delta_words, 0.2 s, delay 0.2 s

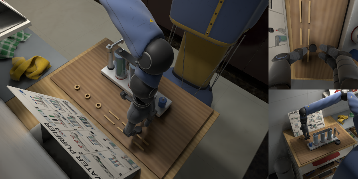R 44 703 329, 0 100 0, 67 -1 74, 38, tips 0 -31 176, 15 29 178, -15 29 178. Camera 760, 3 82 58, 100 -4 0

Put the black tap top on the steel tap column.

R left 2 down 12 near 2 tipaway 0 close 1t500500500i500500500m500499500
